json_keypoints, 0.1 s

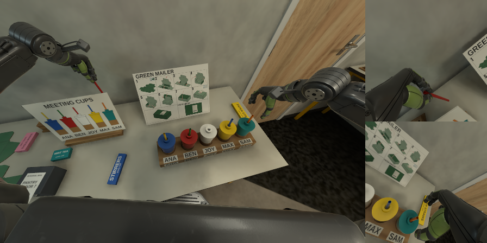R 463 -298 244, -1 0 -100, 98 21 -1, 71, tips 15 4 125, 24 90 126, 7 89 125, -10 40 66, -21 39 60. L 554 435 301, 2 2 -100, -97 -24 -3, 0, tips 15 -37 124, 23 -50 125, 6 -54 126, -10 -41 59, -22 -41 53. Base. Head 3 54. Camera 96 4 632, 59 3 -81, 5 -100 0
{"right": {"points": [463.8, -297.2, 364.1, 418.7, -307.3, 244.4, 507.4, -288.2, 243.8], "thumb": [14.6, 3.7, 124.6], "index": [24.2, 89.7, 125.8], "middle": [6.6, 89.1, 125.1], "ring": [-10.2, 40.3, 65.8], "little": [-21.1, 39.0, 60.0]}, "left": {"points": [551.7, 432.2, 421.1, 544.4, 432.4, 300.9, 564.0, 437.2, 301.4], "thumb": [15.3, -36.8, 124.5], "index": [23.1, -50.3, 125.2], "middle": [6.3, -53.6, 125.8], "ring": [-9.6, -40.6, 59.2], "little": [-21.7, -40.8, 53.4]}, "base": [0.0, 0.0, 0.000], "head": [0.051, 0.941]}

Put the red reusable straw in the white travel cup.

{"right": {"points": [463.8, -297.0, 364.1, 418.9, -307.0, 244.4, 507.4, -288.0, 243.9], "thumb": [14.7, 3.8, 124.6], "index": [24.2, 89.9, 125.8], "middle": [6.6, 89.3, 125.2], "ring": [-10.3, 40.3, 66.0], "little": [-20.7, 39.1, 60.0]}, "left": {"points": [555.6, 379.5, 429.0, 549.4, 379.1, 308.7, 569.1, 382.6, 309.3], "thumb": [15.4, -42.1, 123.1], "index": [22.5, -47.9, 124.3], "middle": [6.1, -50.0, 124.3], "ring": [-9.7, -40.8, 59.1], "little": [-21.5, -40.8, 53.2]}}
